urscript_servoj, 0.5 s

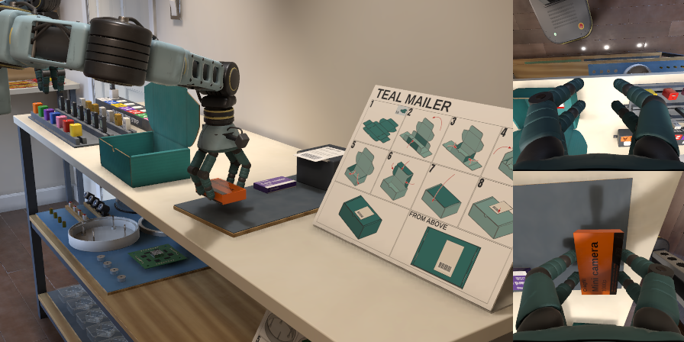R joints 76 86 -91 110 -96 76 32, 397 -412 882, 1 0 -100, -99 13 0, 52, tips 18 -33 131, 19 35 131, -19 35 131, -19 -34 131. L joints 71 62 -58 130 -87 107 141, 364 214 1025, 0 0 -100, 26 97 0, 39, tips 18 28 131, 19 -28 131, -19 -27 131, -19 28 131. Torso joints 701. Base. Camera -415 -1352 1275, 67 69 -28, 72 -70 -1
servoj([1.3340, 1.5092, -1.5941, 1.9228, -1.6761, 1.3241, 0.5539]) # right
rq_move(136) # right
set_thumb([0.018, -0.033, 0.131]) # right
set_index([0.019, 0.035, 0.131]) # right
set_middle([-0.019, 0.035, 0.131]) # right
set_ring([-0.019, -0.034, 0.131]) # right
servoj([1.2349, 1.0874, -1.0075, 2.2694, -1.5227, 1.8699, 2.4555]) # left
rq_move(165) # left
set_thumb([0.018, 0.028, 0.131]) # left
set_index([0.019, -0.028, 0.131]) # left
set_middle([-0.019, -0.027, 0.131]) # left
set_ring([-0.019, 0.028, 0.131]) # left
set_torso([0.701])
set_base([0.000, 0.000, 0.0000])

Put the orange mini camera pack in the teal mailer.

servoj([1.4889, 1.3396, -1.5898, 2.0628, -1.6379, 1.4882, 0.8826]) # right
rq_move(171) # right
set_thumb([0.018, -0.024, 0.129]) # right
set_index([0.019, 0.019, 0.128]) # right
set_middle([-0.019, 0.020, 0.128]) # right
set_ring([-0.019, -0.019, 0.128]) # right
servoj([1.2337, 1.0878, -1.0082, 2.2688, -1.5242, 1.8684, 2.4541]) # left
set_thumb([0.018, 0.027, 0.131]) # left
set_index([0.019, -0.027, 0.132]) # left
set_base([0.000, 0.000, -0.0001])
